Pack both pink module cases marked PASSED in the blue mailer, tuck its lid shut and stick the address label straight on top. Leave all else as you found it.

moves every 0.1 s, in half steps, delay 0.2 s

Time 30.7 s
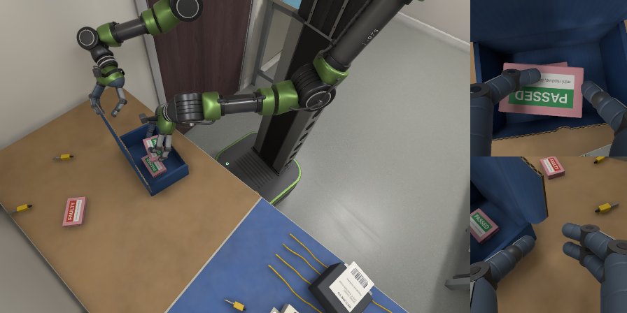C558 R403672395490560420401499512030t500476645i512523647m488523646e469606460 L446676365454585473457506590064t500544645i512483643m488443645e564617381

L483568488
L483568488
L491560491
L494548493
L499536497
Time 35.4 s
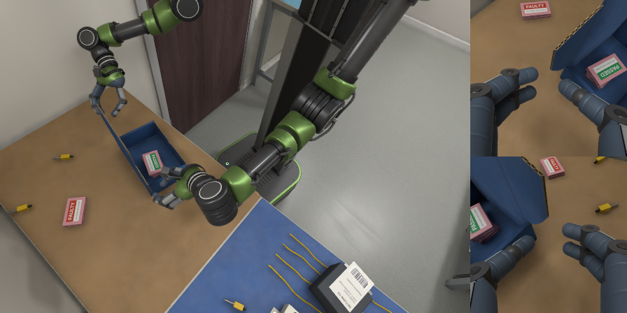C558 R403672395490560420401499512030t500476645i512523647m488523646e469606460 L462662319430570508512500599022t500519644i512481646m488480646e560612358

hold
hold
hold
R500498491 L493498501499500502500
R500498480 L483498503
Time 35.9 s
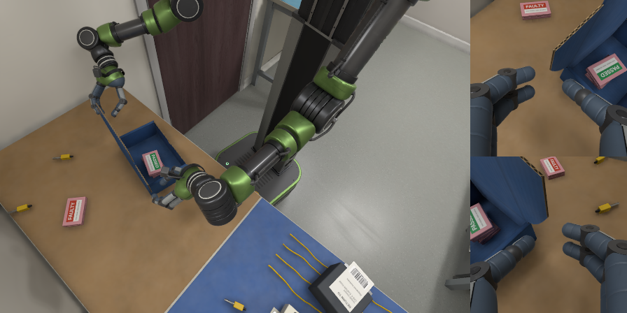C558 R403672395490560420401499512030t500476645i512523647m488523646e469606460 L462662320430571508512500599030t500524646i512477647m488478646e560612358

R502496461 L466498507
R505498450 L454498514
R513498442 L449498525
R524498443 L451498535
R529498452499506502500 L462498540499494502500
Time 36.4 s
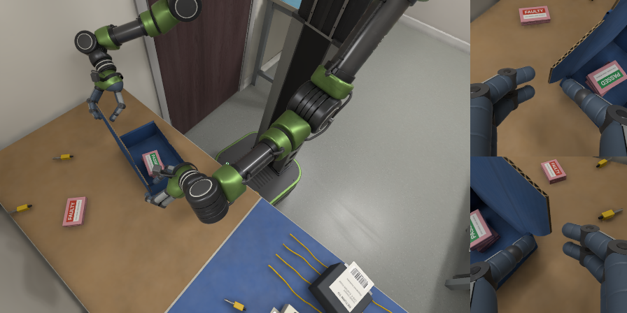C558 R403672390490560420401499512030t500476645i512523647m488523646e468605458 L457663321429570508512500599030t500524646i512477647m488478646e557610357

R530496463499514502500 L473496536499486502500
R524496476498524499500 L486498526499474502500
R518496489498534499500 L494498517500466500500
R515498496498540499500 L501498512500460500500
R514498502500544500500 L506498511500456500500
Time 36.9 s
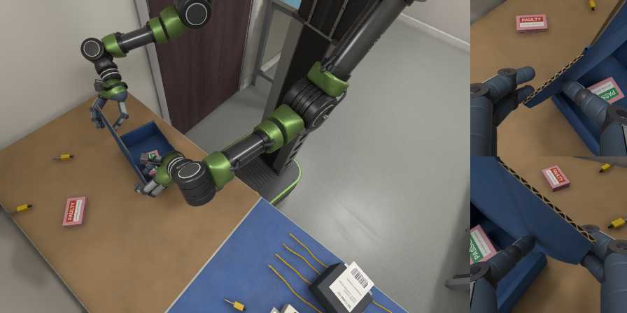C558 R407672380483559421402499521030t500476645i512523647m488523646e475609456 L449662327429570501503501600030t500524646i512477647m488478646e556611360

R514498504500546500500 L509500513499454502500
R516498503499546502500 L511498514501454503500
R516498503497548501500 L511498514501454503500
R516498503497548501500 L509498513501452503500
R517498501498546499500m500498500 L508500517499454502500
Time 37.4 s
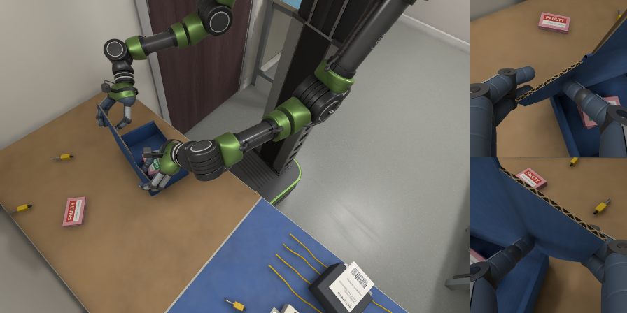C558 R409672380459560431414499550031t500476645i512523647m488524647e492616460 L450662329432570479471501596030t500524646i512477647m488476647e564616370

R519498502500546500500 L509500519500454500500
R522498501500546500500 L508500521500454500500
R525498498499546502500m500497500 L508500526501454503500
R530498496497542503500 L507498534498458504500t500501500m500503500
R538500493494538504500t500503500i500496500m500498499 L506500545499464506500
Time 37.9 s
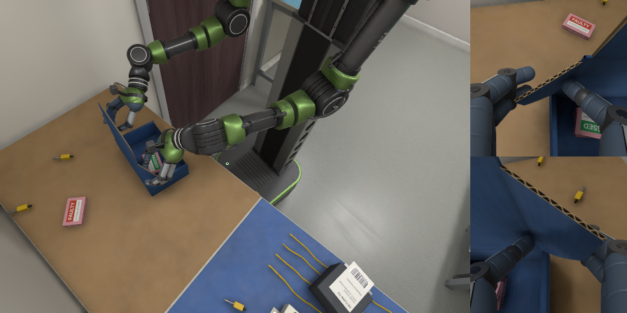C558 R412673381439560448435500576030t500476645i512523647m488525647e507620465 L451663332443570458441501581031t500524646i512477647m488475647e571619378

R547502489492532507500t500504500i500495500m500498499 L504500554501474512500m500505499
R551504484491528511500t500505500i500495500 L503504561505482518500
R545506483490522513500t500504500i500495500m500498499 L501504555509490519500m500507498
R535506485491516511500t500504500i500498500m500498499 L501504542510498518500t500499500m500507498
R526506487491510509500t500504500i500499499 L501502527509502515500m500507498
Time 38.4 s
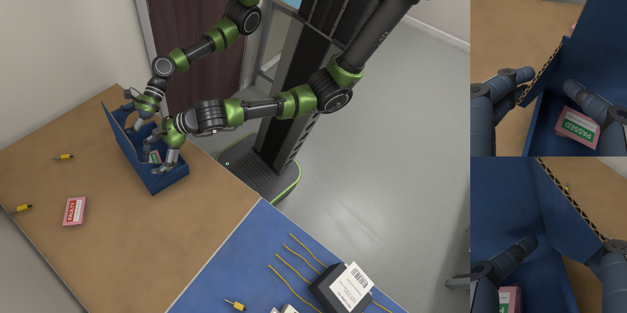C558 R420673379425555463456502590026t500480645i512519647m488527647e517621470 L452663341448567447425495566032t500525646i512477647m488474647e577620383

R518504490493508506500t500504500i500499499 L501504518508506512500
R514504493495506506500t500504500m500499500 L506504511506512511500m500506499
R511504494496504505500t500504500m500499500 L509504509505518509500
R511504496496504505500t500504500i500498499 L510502507503520508500
R508504497496504505500t500504500 L508500506503520508500
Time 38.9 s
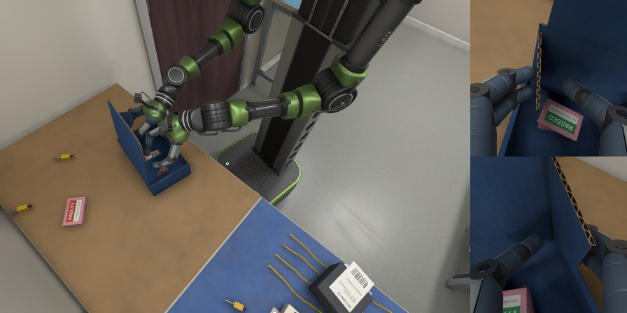C558 R423674377419548466464505593022t500486645i512522647m488527647e519621472 L452664346440564453429484568030t500524646i512477647m488478646e580620384

R507504499496502505500t500504500 L508502506503516508500
R505504502498500505500t500505500i500498499 L507502503503512508500i500501500
R505504504498500505500t500505500 L506502505504508506500m500503499
R504504506498498505500t500509496i500490497m500490498 L507502503506508507500
R504506506496498505500t500518488i500481493m500481494 L509504504505510509500
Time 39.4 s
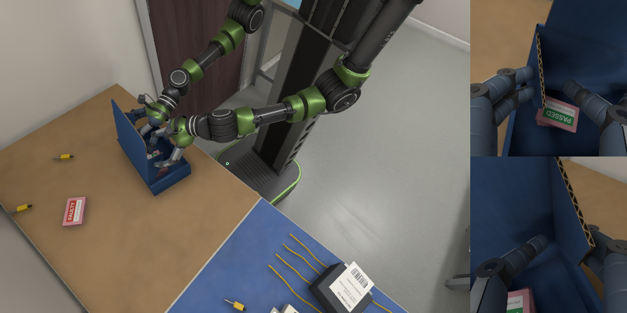C558 R424674377417544467466506594016t500492645i512523647m488528647e520621472 L453664347431562461438479576030t500524646i512476647m488478646e583620384

R506508507495496506500t500524482i500474489m500474490 L511504505506512511500m500502499
R508510506493496510500t500518487i500478491m500480492 L515508507508518517500i500502500
R510512507491494516500t500516490i500478491m500481493 L519510507511522520500
R511516509486492520500 L521516507512524523500m500501500
R512518512484490526500 L522520510509522524500
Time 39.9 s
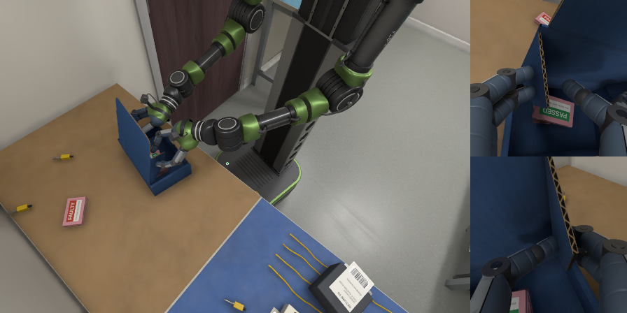C558 R425675379415539464464508593000t500504639i512516645m488518644e520621473 L455665349424557471447471580029t500524646i512476647m488478646e585621384

R511522514480486530500 L522524510506516520500
R509524513481484533500 L519528511503510517500m500499500
R509526515480478535500 L517532512500508513500
R509526513482476534500 L513534510498506510500
R508524512487478529500 L510530507497506507500
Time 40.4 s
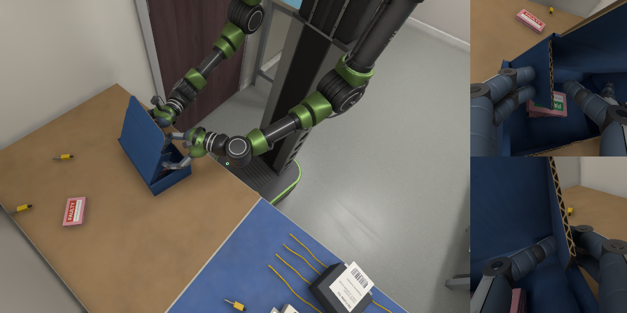C558 R427678381413517453454511588000t500503640i512516645m488518645e519621471 L459669351413546483463460584029t500524646i512478646m488478646e585621384

R506518507490484522500 L506522505i500500501
R505510504494490513500 L503512503499504502500
hold
hold
hold
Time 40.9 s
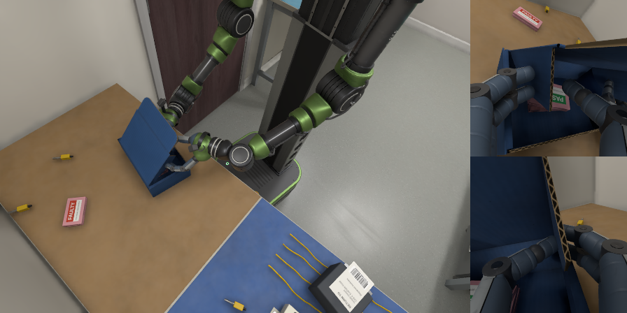C558 R428682382418499443443509582000t500503640i512516645m488518645e510620464 L461674352410542485467460585030t500524646i512477647m488478646e585621384

L499502502
hold
L504500500
L517496497
L537484497498502499500
L560466503497504497500
L575438510492508494500t500508500i500492499m500492500
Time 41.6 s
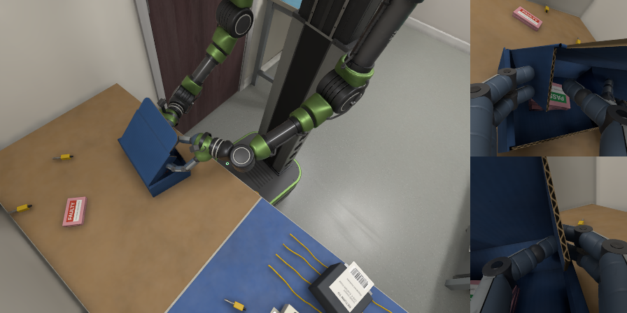C558 R428682383418498442442508581000t500503640i512515645m488518645e509620464 L463673352410542485467460586030t500524646i512476647m488477646e586621384

L578410518484514486500t500517500i500483500m500482500
L567388522478520481500t500524500i500476500m500474500
L549378522476524476500i500481500m500481500
L523380522475526473500m500490499
L494390517474526470500
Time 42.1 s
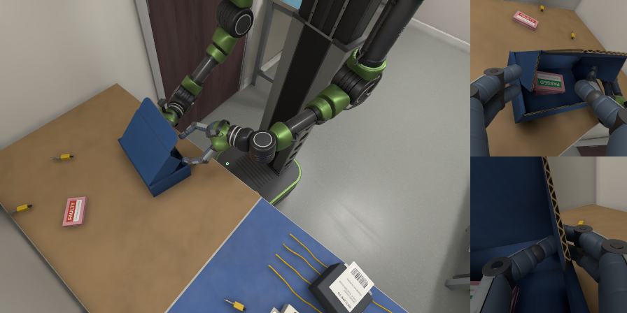C558 R428682382418498442442508581000t500503640i512515645m488518645e509620464 L477658355413548489473471592067t500542646i512459648m488457647e598620393

L460408515474526470500
L429430511475526469500
L401458510476526467500
L381486514477526468500
L382514523479526469500
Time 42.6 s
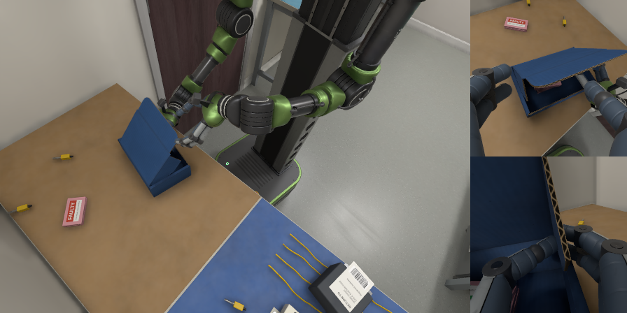C558 R428682382418498442442508581000t500503640i512515645m488518645e509620464 L471638358423564495487493599080t500549646i512452647m488452646e592621388

L395538531482524472500
L431550536484522477500
L474552537484520486500
L509548533485518493500
L526548530487518499500
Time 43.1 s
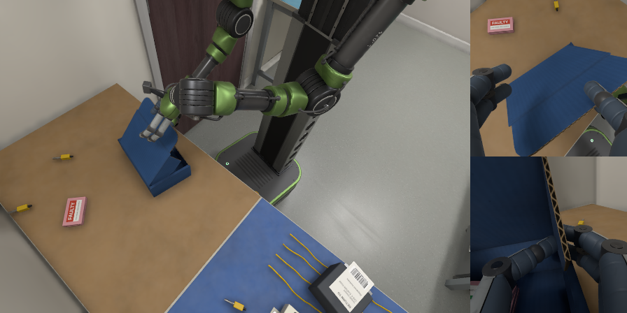C558 R428682382418498442442508581000t500503640i512515645m488518645e509620464 L450644363437578497504508600080t500549646i512452647m488452646e565617377

L525550522489516499500
R500496500499498502500 L516556518489516499500t500501500
R498496499 L505562509487516499500
L492564498487516499500t500502500
L483562488491508500500
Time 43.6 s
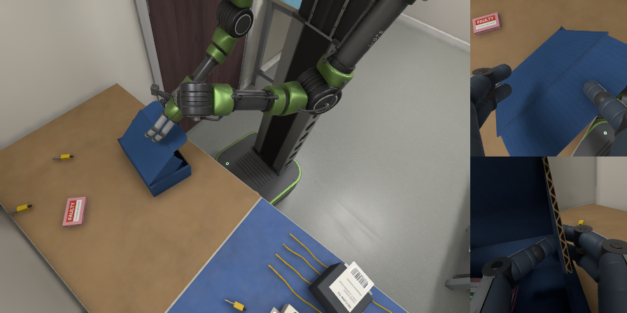C558 R428682383419498442442508581000t500503640i512515645m488518645e509620464 L453654368438579498517516597079t500548645i512452647m488452646e566618379

L479556479500498500500t500502500
L481546478506488501500
L485532480508486502500
L493522486506488501500
L497512492
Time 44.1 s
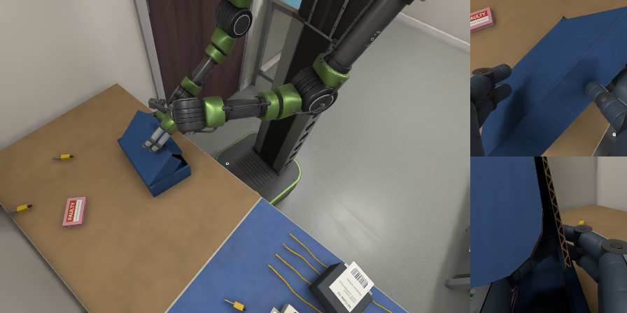C558 R428682382419498442442508581000t500503640i512515645m488518645e508620464 L450665366438579498518517597081t500550645i512452647m488452646e563617378

hold
Rm500481491
Lt500499501i500504500m500506501
hold
Lt500499500
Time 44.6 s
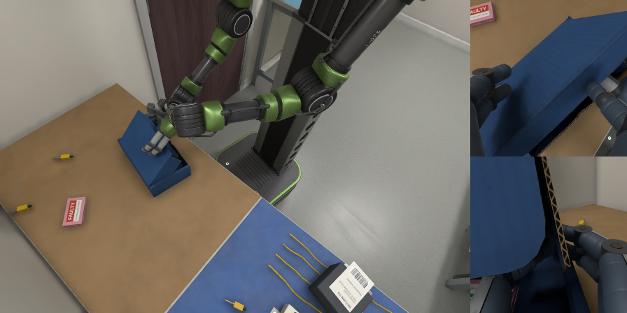C558 R428682382419498442442508581000t500503640i512515645m488518645e508620464 L449666365438579498515514598081t500550645i512452647m488452646e562616377

Li500504500m500505500
Li500504500m500504500
Li500504500
Lt500495501i500502500
Lt500492500i500502499m500503499
Rt500516490i500480492
Lt500494500
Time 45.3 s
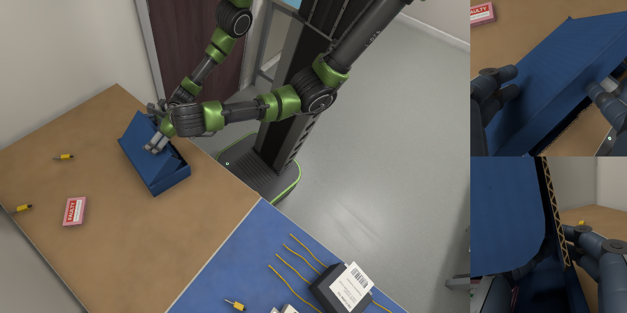C558 R428682382419498442442508581000t500503640i512515645m488518645e508620464 L449666365438579498515514598073t500549645i512459647m488460647e562616377

L502504496m500502500
hold
hold
Ri500482492
Rt500508496i500491497m500491497
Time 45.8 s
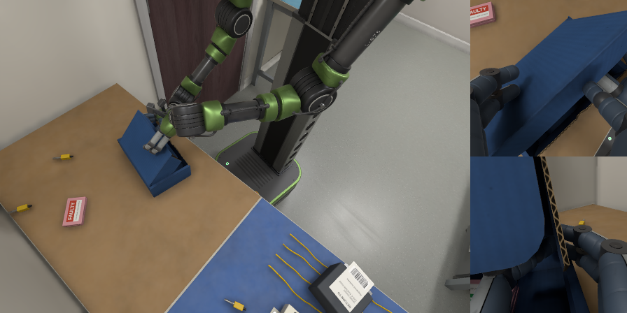C558 R428682382419498442442508581000t500502641i512515645m488518645e509620464 L449666365438579498515514598069t500546645i512461646m488461646e562616377

Rt500499500i500500501m500501500
Rt500498500i500502500m500502500
Rt500497500i500503500m500503500
Rt500497500i500504500m500503500
Rt500488501i500505500m500504500 L503502497500498500500
Rt500482503i500503500m500502500
Rt500485503i500500501m500499500
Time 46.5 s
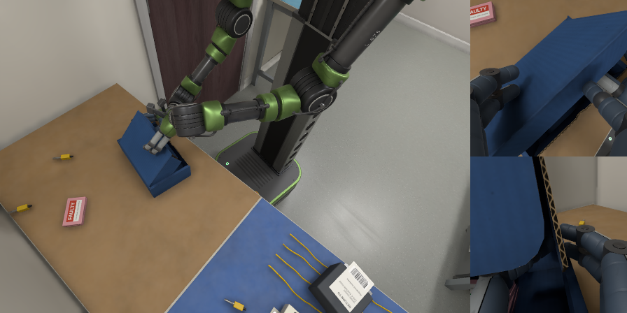C558 R428682383419498441442508581005t500498641i512519646m488521646e509620464 L449667365438579498515514598069t500546645i512461646m488461646e562616377

Rt500491503i500498501m500497501
Rm500496501
Rt500498501
hold
R506498505
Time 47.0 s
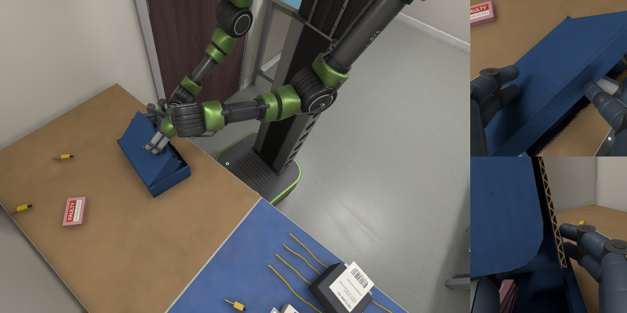C558 R428682383419498441442508581022t500481645i512519647m488520647e509620464 L449667365438579498515514598069t500546645i512461646m488460647e562616377

R512496512
R523494526
R539492540
R556492556
R572492568
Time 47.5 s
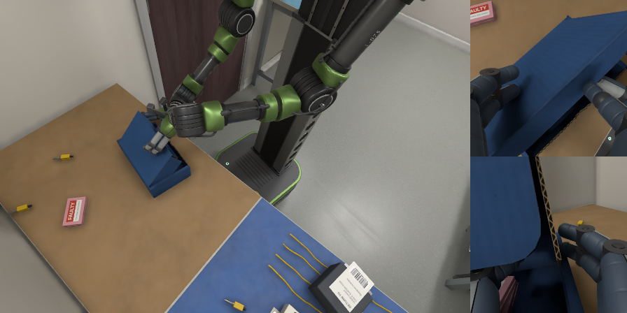C558 R430682385419498441442508581021t500480645i512519647m488519647e511620466 L449667365438579498515514598069t500546645i512461646m488460647e562616377

R574488574 L503502499497498503500
R567484575 L506506501495498506500
R551482561 L511514505490498513500
R536484545 L517524510485498519500
R521490527 L521532512479500526500
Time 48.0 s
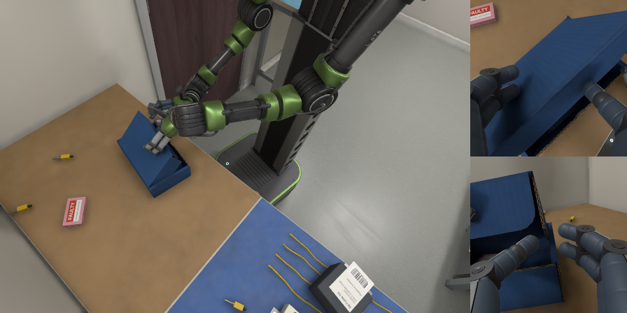C558 R443680399419498441442508581021t500480645i512519647m488519647e528620477 L449667365437577496514516598069t500546645i512461646m488460647e563617377

L523536513478500529500t500493500i500504500m500506499
L521538512477500531500
R502498501 L519538511476498533500
L517538510475498530500m500508500
L517538510478498529500
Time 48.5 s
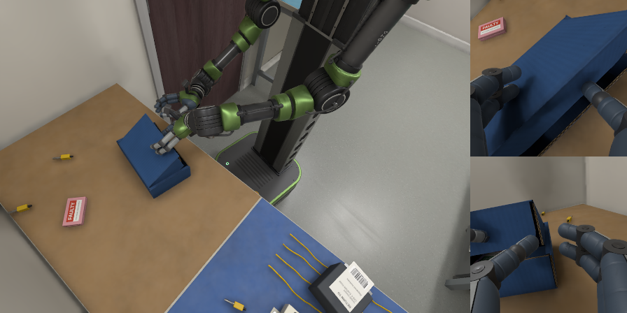C558 R447678404419498441441508581021t500480645i512519647m488519647e534619480 L452673367425565488511530595067t500545645i512463646m488460646e574619382

L516532509489498524500t500497500m500504500
L514524508503500517500t500501500i500499500m500500499
L512518508520502509500t500502500i500498500m500499499
L512514508530504503500t500503500i500496500m500499500
L512514508538504500500t500504500i500495500m500499500
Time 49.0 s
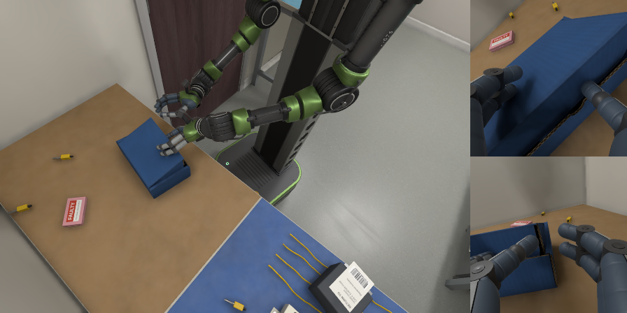C558 R447678404419498441442508581021t500480645i512519647m488519647e535619480 L455680370414548482504541591069t500546645i512464646m488456647e582620384

L512512508540504499500t500505500i500490500m500496500
L510512507540502499500t500502500i500491500
L506510505538496500500m500498500
L503508503531494499500
L503506503524494500500
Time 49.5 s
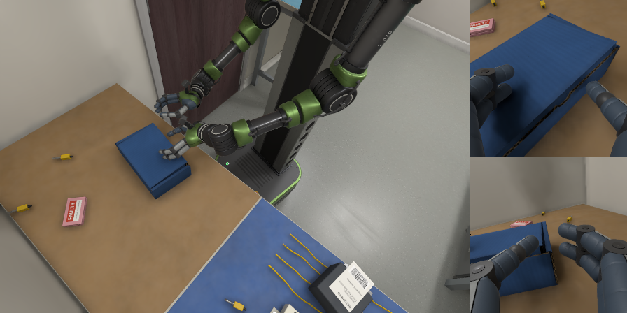C558 R447678404419498441442508581021t500480645i512519647m488519647e534619480 L456682371414551497507517598081t500550645i512454646m488451646e580620383

L501504503517496501500m500502500
Lm500503500
L502502501504498500500m500504501
Lm500505501
Lm500506501
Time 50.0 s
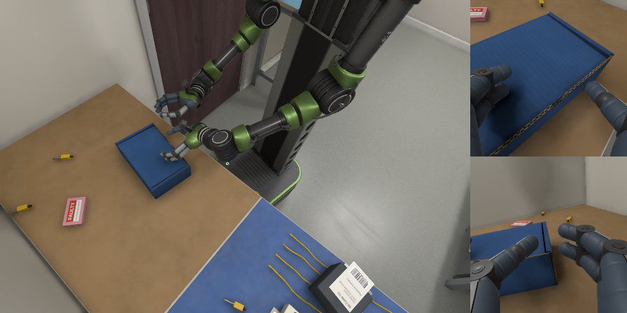C558 R447678404419498441442508581021t500480645i512519647m488519647e535619480 L456683372414551501503503600083t500550645i512453646m488448646e578620382

hold
Lm500507501
hold
R499500502
R498500504 Lm500508500
hold
Lm500509500
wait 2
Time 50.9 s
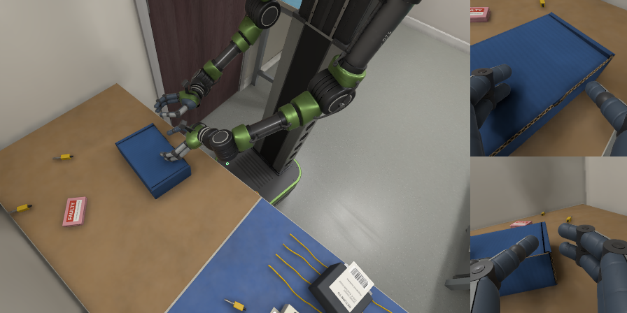C558 R447678404419498441442508581021t500480645i512519647m488519647e534619480 L456683372414551501503504600082t500550645i512453646m488450647e578620382

R499496497502500496500 L503492503m500508500
R495494491502500490500 L503476503m500509500
R489488482507498481500 L504450502
R484484473511496472500 L508428497500500500500t500495501i500505501m500506500
R480482467511496466500 L538432480496500500500t500487500i500513500m500510500
R478482461513496462500 L568452463491502500500t500487500m500512500
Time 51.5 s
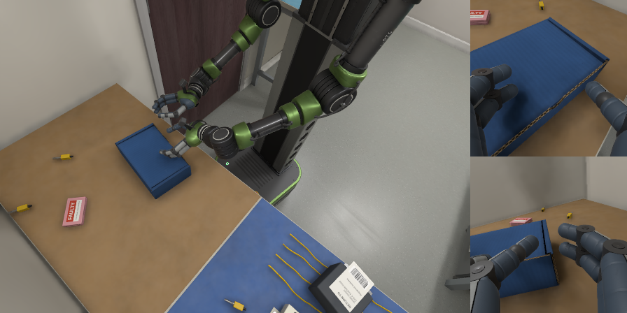C558 R445677402419505441442510581021t500480645i512519647m488519647e535619481 L457679372414551501503503600077t500550645i512453646m488459646e579620383

R475482458514496460500 L597478446487502499500t500488500i500512500m500512500
R473484457515494458500 L612496437483502499500t500488500i500512500m500505500
R473486459515494458500 L619506431481500498500t500489500i500510500m500505500
R474490460515496458500 L621510432478500499500t500496499i500503499m500504499
R474492460515496458500 L621510432478500499500t500487496i500510498m500514497
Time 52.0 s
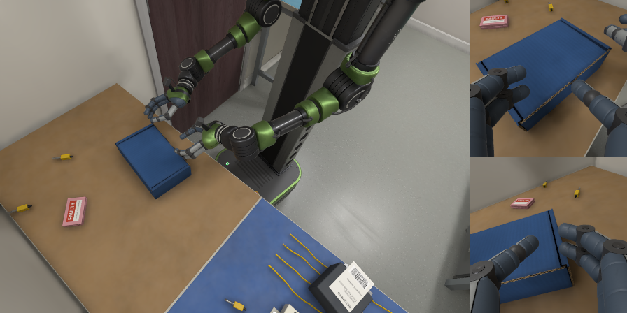C558 R440675394427532440443519580021t500480645i512519647m488519647e535618482 L473672363415552498504510599044t500532646i512470646m488472647e591621387

R475492458515496458500 L621510432478500499500t500496499i500503499m500503499
R473494457515496458500 L622510430477500498500t500487497i500510498m500508498
R473494457515496457500 L622510430475500497500t500504502i500498501m500495501
R473494457515496457500 L622512430475500497500m500495502
R473496457515496457500 L621512432473500496500
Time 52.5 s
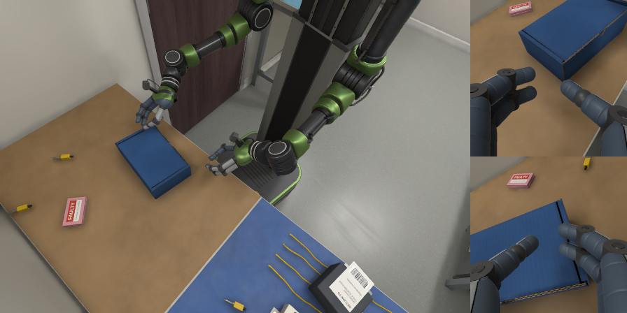C558 R435674385442558443447526580021t500480645i512519647m488519647e527620477 L498674348415552491505525597023t500519643i512479645m488481645e600619398

R473496457515496458500 L622512430472500498500i500498501
R473496457515496458500 L622510430470500497500
R473496457514496460500 L622510430470500497500
R474496460513496462500 L622510430469500495500
R479496469511496470500 L622512430469500497500
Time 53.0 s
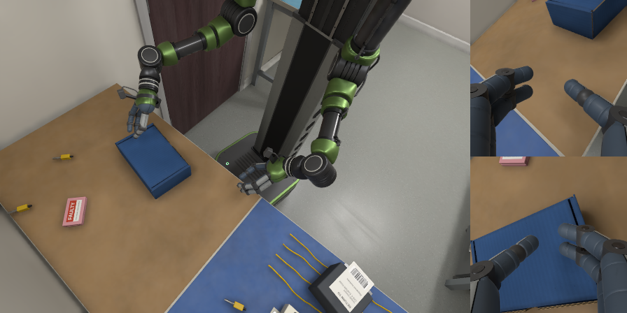C558 R429674375465579449453533582021t500480645i512519647m488519647e513620467 L523676333415550481506543590034t500526645i512475646m488475647e596618406

R486496478507498479500 L622512430469498497500
R493496490 L624512431467498496500
L624510431465498495500
R500496500501500498500 L624510431465500495500
L624510431463500494500
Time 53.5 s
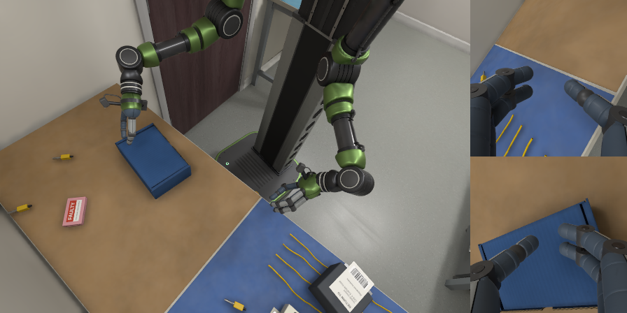C558 R426674370480586454458535584021t500480645i512519647m488519647e500618459 L549678318417546470507562578034t500526645i512475647m488475647e588619405

R500498500 L624510431463500494500
L624510431462498496500
L625510429460498495500
L625510429460498495500
L623510429459498494500
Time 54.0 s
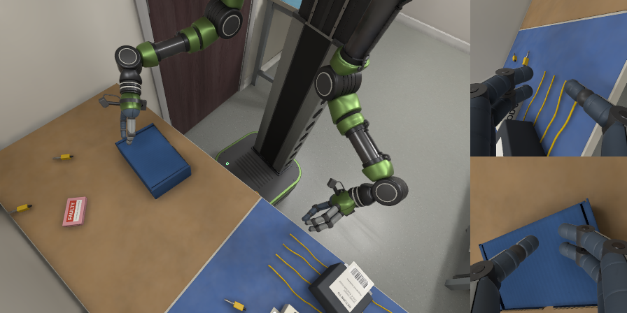C558 R426673370481587454458535584021t500480645i512519647m488519647e500618458 L574680304418539459508580559034t500526645i512475647m488475647e586620394

L622510430459498494500
L622508430459498494500
L621508432459498492500
L616508434459498492500
L604508440463498494500
